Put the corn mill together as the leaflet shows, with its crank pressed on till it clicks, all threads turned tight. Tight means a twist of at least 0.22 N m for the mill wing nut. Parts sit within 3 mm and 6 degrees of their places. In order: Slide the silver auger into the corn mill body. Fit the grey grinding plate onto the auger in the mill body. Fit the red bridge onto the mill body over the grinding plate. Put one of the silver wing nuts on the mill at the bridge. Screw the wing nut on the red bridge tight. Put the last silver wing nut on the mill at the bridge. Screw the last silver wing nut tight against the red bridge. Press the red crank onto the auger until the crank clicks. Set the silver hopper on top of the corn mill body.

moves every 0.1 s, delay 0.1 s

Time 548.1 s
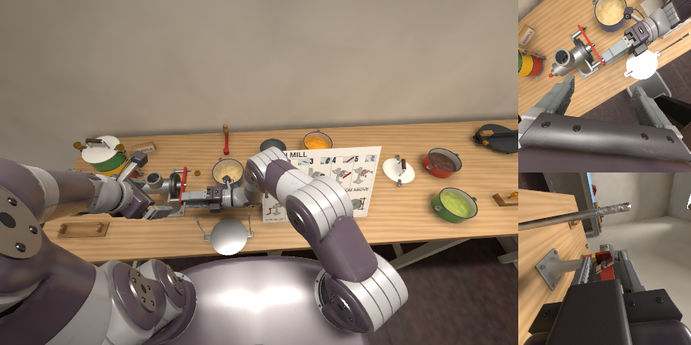C556 R436673338400500496500401487044e506608322 L431633316510590542576520438094e453531253 E497556

R501499499530500501500
R501499499513500500483
R501499499504500500500
hold
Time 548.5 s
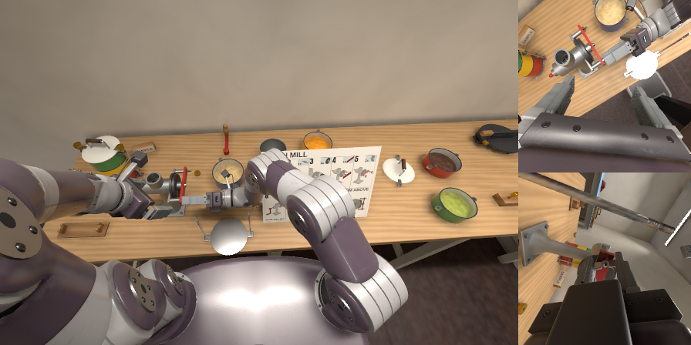C556 R436673338400501496501413450035e506608321 L431634316510590542576520438094e454531253 E497556

hold
R501497498487500500500
R501497498464500499500
R501497498447500498500
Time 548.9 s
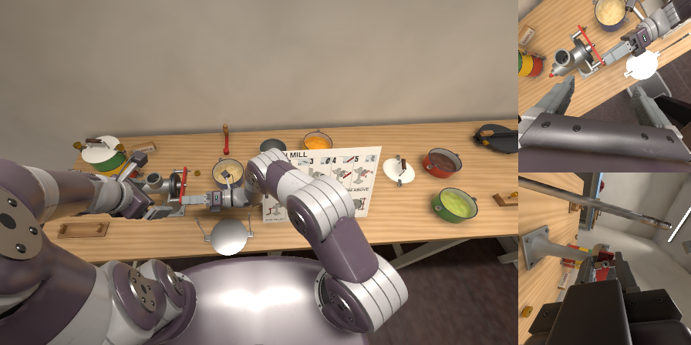C556 R436673338400501496500404472035e506608321 L431633316510590542576520438094e454531253 E497556

R501497498442501498500
R501497498441501498500
R501497499441500498500
R501498499441500498500
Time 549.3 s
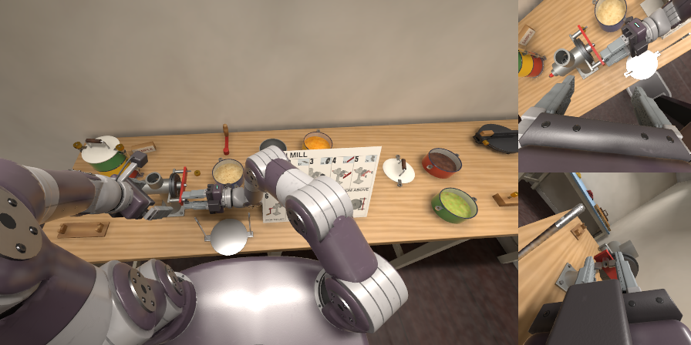C556 R436673338400501496497412546035e505607322 L431634316510590542576520438094e454531253 E497556

R501498498441501498490
R501498499441501497500
R501498498440501497500
R501498498441501498500
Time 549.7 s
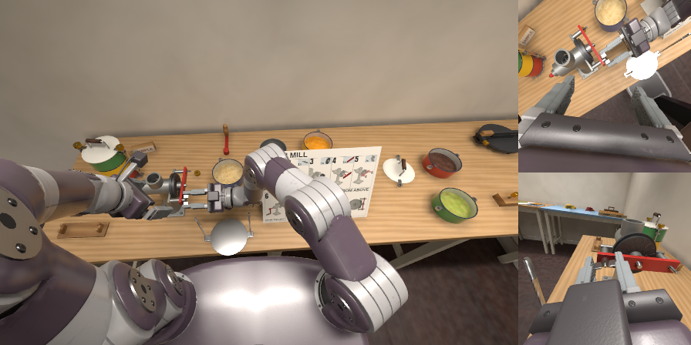C556 R436672338400501495495479598035e505606323 L431634316510590542576520438094e454531253 E497556

R502498498440501498500
R502498498441501497500
R502499498441501497500
R502498498452501498500
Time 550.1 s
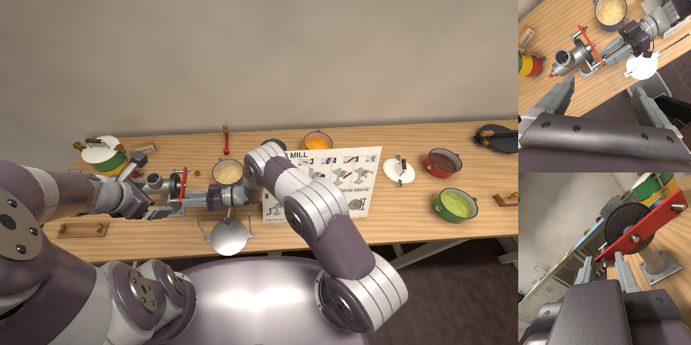C557 R436672338400501495497562579035e505606324 L431634316510590542576520438094e454531252 E497556

R502498497470501499500
R502498497486501500500
hold
hold
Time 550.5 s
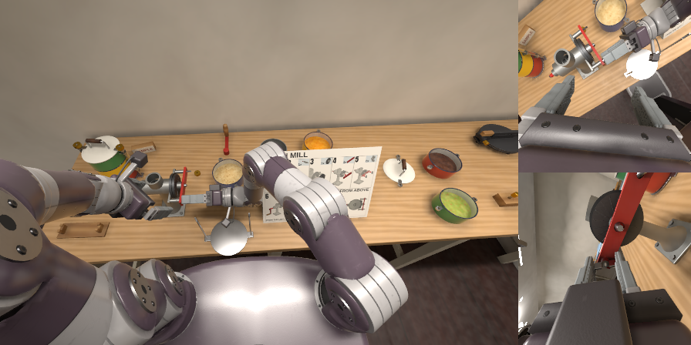C557 R436673338400501496498587548035e504606324 L431634316510590542576520438094e454531252 E497556

R502498497501500500510
R502498497501500500509
hold
R501499499500500500500
